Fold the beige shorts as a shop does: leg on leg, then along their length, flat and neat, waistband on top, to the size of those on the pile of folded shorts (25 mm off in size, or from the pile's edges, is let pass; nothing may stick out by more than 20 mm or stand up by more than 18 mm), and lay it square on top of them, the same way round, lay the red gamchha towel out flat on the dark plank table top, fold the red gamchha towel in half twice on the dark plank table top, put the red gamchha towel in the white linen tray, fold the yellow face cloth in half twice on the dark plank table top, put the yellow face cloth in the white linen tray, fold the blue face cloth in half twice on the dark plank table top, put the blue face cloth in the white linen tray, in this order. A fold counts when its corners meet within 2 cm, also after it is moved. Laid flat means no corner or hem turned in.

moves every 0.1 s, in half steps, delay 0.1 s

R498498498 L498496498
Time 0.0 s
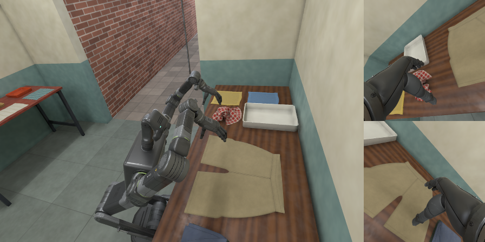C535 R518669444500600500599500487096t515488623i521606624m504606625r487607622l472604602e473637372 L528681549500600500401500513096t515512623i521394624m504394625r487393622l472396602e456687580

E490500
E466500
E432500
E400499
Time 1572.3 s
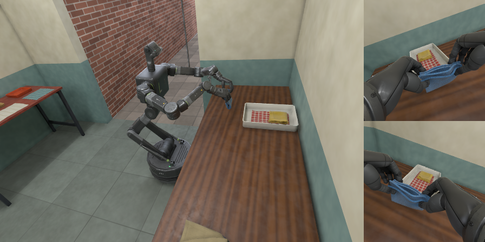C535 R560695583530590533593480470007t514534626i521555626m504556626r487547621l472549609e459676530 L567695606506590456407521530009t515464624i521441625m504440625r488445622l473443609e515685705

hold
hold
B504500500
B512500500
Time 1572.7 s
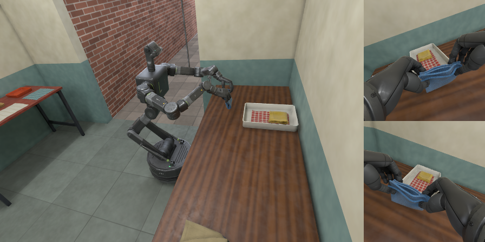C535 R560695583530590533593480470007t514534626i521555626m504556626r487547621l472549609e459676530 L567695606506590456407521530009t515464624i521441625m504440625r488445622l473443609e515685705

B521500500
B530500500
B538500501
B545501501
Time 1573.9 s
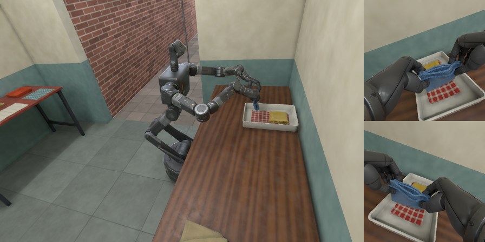C535 R612695568530590533593480471007t514534626i521555626m504556626r487547621l472549609e511676514 L619695590506590456407520530009t515464624i521441625m504440625r488445622l473443609e567685689

B544500501
B538500500
B530500500
B522500500
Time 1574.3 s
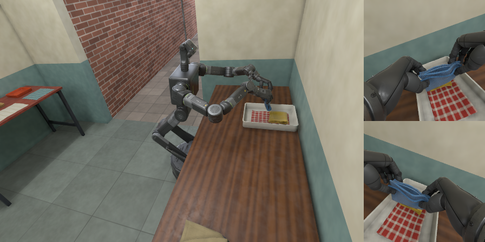C535 R630695562530590533594480471007t514534626i521555626m504556626r487547621l472549609e530676508 L638695585506590456407520530009t515464624i521441625m504440625r488445622l473443609e585685683

B512500500
hold
hold
hold
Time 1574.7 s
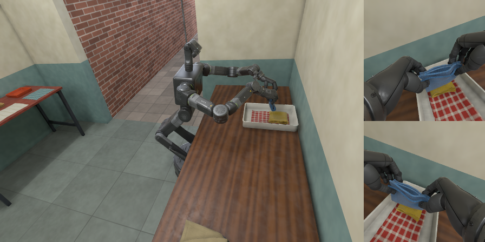C535 R636695560530590533594480471007t514534626i521555626m504556626r487547621l472549609e536676506 L644695583506590456407520530009t515464624i521441625m504440625r488445622l473443609e591685681

hold
hold
hold
hold
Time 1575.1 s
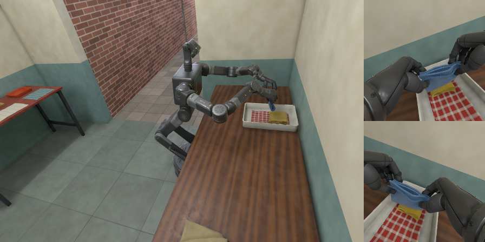C535 R636695560530590533594480471007t514534626i521555626m504556626r487547621l472549609e536676506 L643695583506590456407521530009t515464624i521441625m504440625r488445622l473443609e591685681

hold
hold
hold
hold
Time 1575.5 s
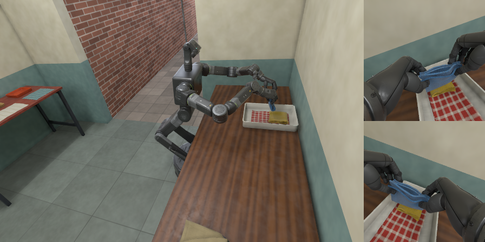C535 R636695561530590533594480471007t514534626i521555626m504556626r487547621l472549609e536676506 L643695583506590456407521530009t515464624i521441625m504440625r488445622l473443609e591685681

R504498499499500496500 L506498498499500496500
R511498494498500492500 L511500494498500494500
R520502491496502489500 L520502489496500489500
R525504488496502487500 L525504488496502487500
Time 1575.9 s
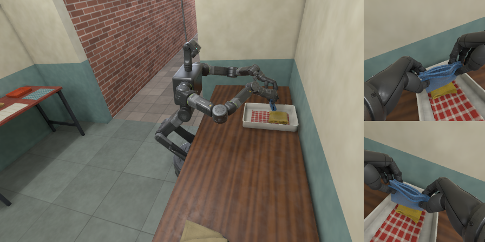C535 R637695560533589532593476471007t514534626i521555626m504556626r487547621l472549609e536677506 L645695583508589456407523529009t515464624i521441625m504440625r488445622l473443609e591685681

R530508488495502485500 L529508486495502485500
R529510486495500485500 L527510487495500485500
R528510489495500483500 L528512489495500483500
R528510489495500483500 L529512491493500483500
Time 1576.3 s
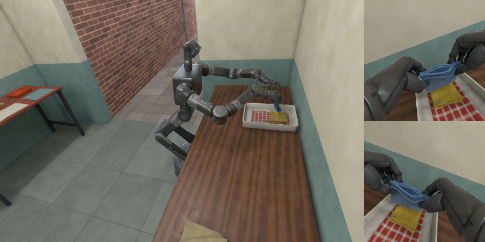C535 R644697557541586529590466471007t514534626i521555626m504556626r487547621l472549609e536679508 L651697580517587453410534529008t515464624i521440625m504440625r488445622l473443609e590688679

R527512491495502483500 L529514491493500483500t501487496
R529516491495502483500 L526516490495500483500
R527520491495500483500 L527520491495500483500
R526524490495500485500 L527524491495500485500
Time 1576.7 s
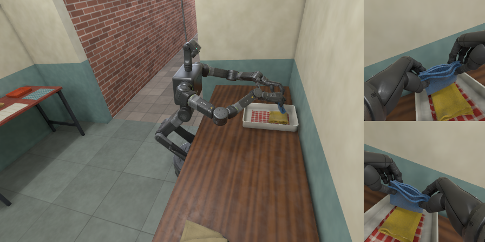C535 R650700555551582525585455472007t514534626i521556627m504556626r487547621l472549609e537684510 L658700577526582449415545528008t515463624i521440625m504439625r488445622l473443609e589691677

R527526491495500485500 L527526491495500485500m501504498
R527526491495500483500 L525526492495500483500
R521524493495500485500 L521524493493498485500
R513518496496500489500 L515518495496498489500
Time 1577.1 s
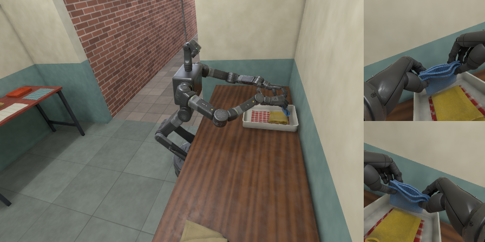C535 R656706553559577523580446474007t515534625i521556627m504557627r487547622l472549609e537689513 L664705576535577447420554526008t516463624i521439625m504439625r488445622l473443609e587696675

R506510498 L506508498498500494500
hold
hold
L498496501
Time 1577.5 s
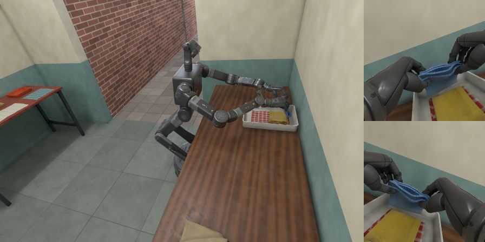C535 R658708552562575522578443475007t515535625i521556627m504557627r487547622l472549609e537693514 L665708575537575446422557525008t516462624i521439625m504439625r488445622l473443609e586699673

hold
hold
hold
R498496501
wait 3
R494500500e499498496 L494502500
R489506499e494504496 L489508499
R485514499501502497500e491514497 L485516500499498498500
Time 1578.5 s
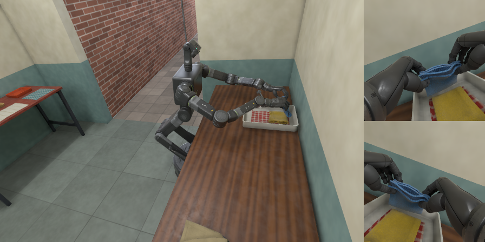C535 R658708552562575522578443475007t515535625i521556627m504557627r487547622l472549609e537692514 L665708575538575446422557525008t516462624i521439625m504439625r488445622l473443609e586699673

R482520502 L484518503
R480522504499500496500 L482522504499500496500
R481522506498500494500 L481520506498500494500e487522511
R480518509497500490500 L479520507498500492500
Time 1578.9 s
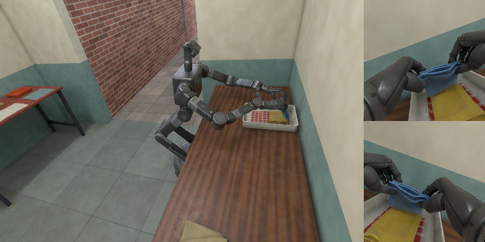C535 R655711552563574522577442474007t515535625i521556627m504557627r487547622l472549609e534696513 L662711575539575446423558525008t516462624i521439625m504439625r488445622l473443609e584703674

R478518509497500490500 L475518508497500490500
R473516509497500490500 L473516509497500490500
R473516509497500490500 L471516509497500490500
R473516509497500490500 L475516508497500490500
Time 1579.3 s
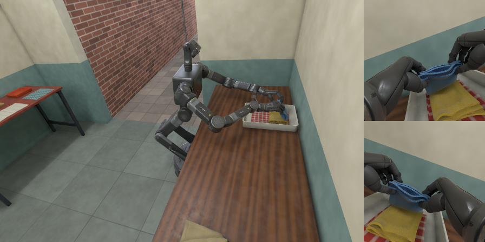C535 R651715554567571520574437475007t515535625i521556627m504557627r487547622l472549609e530703514 L658716577543571445426563524008t516462624i521439625m504439625r488445622l473443609e580709677

R475518508497500490500 L475520508497500490500
R477520507497500490500 L477520507497500490500
R477522507498500492500 L477522507498500492500
R479522507498500494500 L479520507498500494500
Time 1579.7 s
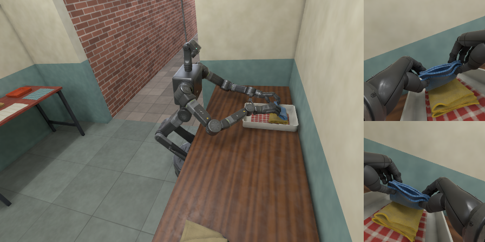C535 R646719555572567519570432477007t515535625i521556627m504557627r487547622l472549609e525710515 L654719578547567443430568522008t516462624i521439625m504439625r488445622l473443609e574716678

R481520506498500494500 L481520506498500494500
R485518507 L487518504
R491514505 L490514503
R494506502499500498500 L494506502
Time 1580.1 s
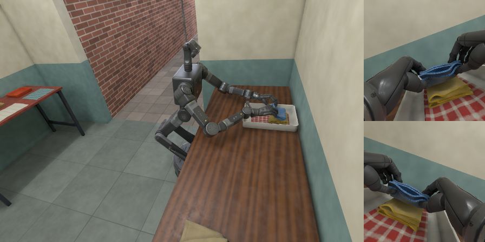C535 R643724556574565518567430478007t515535625i521557627m504557627r487547622l472549609e521716517 L651724579550565442433571522008t516462623i521439626m504439625r488445622l473443609e569722678

hold
hold
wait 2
Rt501515495i500490496m500494497r500502500l500502500
R500498500t500506498i500497498m500499498r500508500l500506500 Lt500490497
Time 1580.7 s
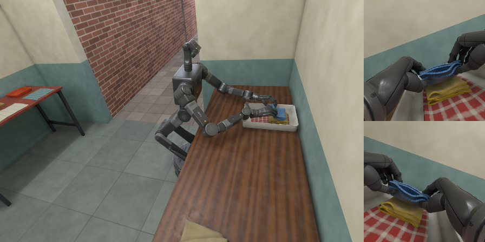C535 R642725556574564518567429478007t515535625i521557627m504557627r487547622l472549609e520717518 L650725579550565442433571522008t516462623i521439626m504439625r488445622l473443609e568722678

Rt500503499i500499498l500508500 L501498502500502500500i499508498
R501498502501500502500t500497499i499504498m500504498r500511500l500512500 Lt500494498i499506498m500503499r500498500l499499500
Rt500500499i499500499m500500499r500506500l500506500 L499500503t499501500i500502499m500501499r500494500l499495500
R498498501t500495499i499505499m501505499r500508500l500507500 Lt499508501i500498500m500497500r500492500l500493500
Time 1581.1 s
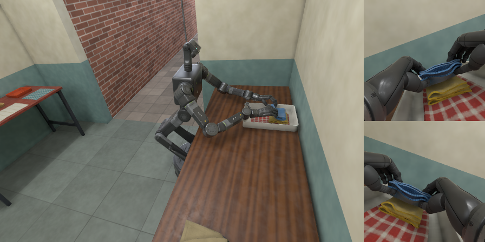C535 R643725557574565518567430478013t515533625i521561625m504560625r487558621l472560609e520717518 L650725579549565442433570522009t516463624i521438626m504439626r488444622l473442609e569722679

R497500499501500502500t500497499i500503499m501503499r500504500 Lt499506501i500499500m500499500l500494500
R498500501t500492499i500508499m500507500r500508500l501508500 L498498501501500502500t499510500i500495500m500494500r500492500l500492500
R498500501501500502500t500497500i500503500m500503500r500504500l501504500e506488492 L498500501t500505500i500499500m500499500r500497500l500497500
R498500501501500502500t500494501i500506501m500506501r500507500l500507500e504488492 L498500501501500504500t500507500i500494500m500494500r500494500l500494500
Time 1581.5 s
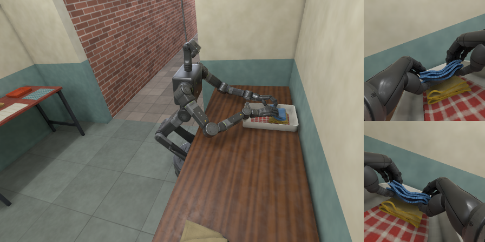C535 R643725556573566518568430477024t515527624i521567624m504566625r487566621l472567609e520716517 L650725579549566442432570522023t515472625i521435626m504434625r488434622l472433609e569722679

R497498499501500504500e504490492 Lt500501500i500498500m500498500r500498500l500498500
R494498502t500495500i500505500m500506500r500506500l500507500 L496498501501500504500t500505500i500493500m500493500r500493500l500493500
R492498502t500499500i500501500m500502500r500502500l500502500 L494500502t500501500i500499500m500499500r500498500l500498500
R492498502501500502500t500496500i500504500m500504500r500504500l500504500 L494498502501500502500t500505500i500495500m500495500r500494500l500494500
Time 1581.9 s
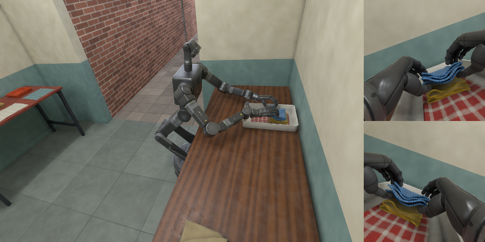C535 R642725557572567519570432477035t515522624i521572625m504572625r487572621l472574609e521715516 L650726579547567443430568523033t515477625i521429626m504429626r488429622l473427609e570721679

Ri500503500 L492498502501500502500
R496498501499500503500 Lr500497500
hold
hold
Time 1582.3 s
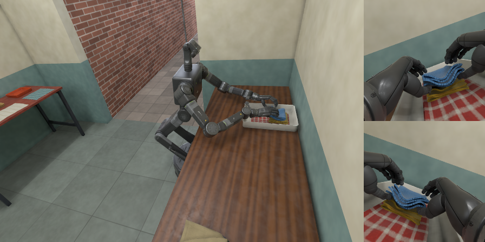C535 R641726557571568519571433477041t515519625i521575625m504575625r487575621l472577609e521714516 L649726580546568443430567523040t515481625i521426626m504426626r488425622l473423609e570721680

hold
R498496501i500501500m500501500r500501500l500501500 Lt500501500i500499500m500499500r500499500l500499500
R498496501502498499500t500498500i500502500m500502500r500502500l500502500 Li500498500m500498500
R497496499i500503500m500503500r500502500l500503500 L497496503501500502500t501503500i500497500m500497500r500497500l500497500
R495496497501500502500t500498500r500502500 L494496506t501502500i500499500m500499500r500499500l500499500
R492496496501500502500t501497500i500503500m500503500r500503500l500503500 L492494509501500502500t500504500i500497500m500497500r500496500l500497500
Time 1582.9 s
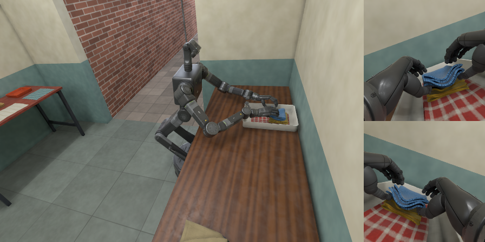C535 R641726557571568520571433477045t514517625i521577625m504577625r487577621l472579609e521714515 L649726580546568443429567523043t515482625i521424626m504424626r488423622l473421609e570721680

R491494497501500502500i500502500 L491496511501500504500t500502500i500498500m500498500r500498500l500498500
R484494497501500502500t500496500i500503500m500503500r500504500l500503500 L487494512t500504500i500496500m500496500r500496500l500496500
R478494497501500504500t500498500r500502500 L481494514t500501500i500498500m500498500r500499500l500498500e500494521
R474494498t500496500i500504500m500503500r500503500l501503500 L478494516501500504500t500504500i500496500m500496500r500496500l500496500
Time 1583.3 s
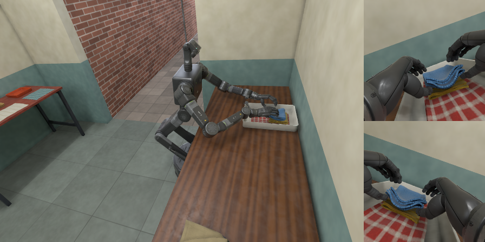C535 R640725556570569520572434477051t515514625i521580625m504580626r487580621l472582609e520713513 L647725582545569444428565524050t515486625i521421626m504421626r487420622l473418609e570720683

R473490500501500504500t500498500i500502500 L476492518t500502500i500498500m500498500r500498500l500499500
R473486502502500506500t500497500i500502500m500502500r500503500l500502500 L478486516502500506500t500503500i500497500m500497500r500497500l500498500
R473482502502500508500 L480484515502500508500
R477480501502500508500m500501500 L483478512502500508500
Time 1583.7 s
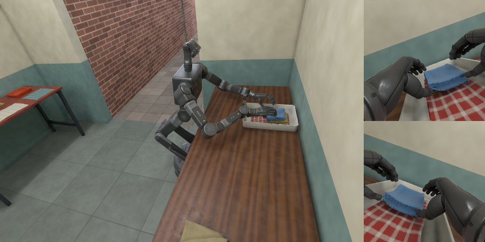C535 R635724556568571521574437476057t515511625i521583625m504583625r487583621l473586609e517712510 L643724585543571444426563524056t515489625i521417626m504417626r487417622l473415610e570719688

R481478500502500508500 L485478511502500508500
R483476499502500506500 L486474509502500508500
R485472500502500506500 L488472508502500506500
R487470500502500508500e507470481 L490470509502500506500
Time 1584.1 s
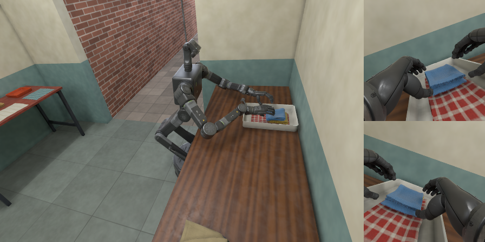C535 R631720556564574522577441475059t515510625i521583625m504584625r487585621l472586609e516708507 L640720587539574445423559525058t515490625i521416626m504416626r487416622l473414609e572715691

R489468499502500508500 L492470507502500508500
R491472499502500506500 L494472506
R494480500 L495478504501500504500
R497488499
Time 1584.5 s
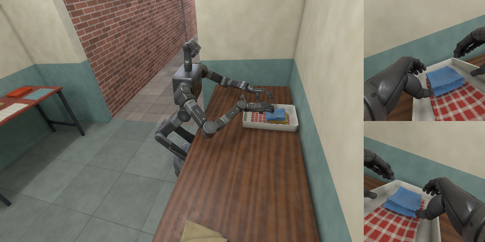C535 R629715556561576523579445474059t515510625i521583625m504584625r487585621l472586609e517703503 L638715588536576446421555526058t515490625i521416626m504416626r487416622l473414609e574712692

hold
R498496501
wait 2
L500496513502500499500
R497498503 L502494525504498501500
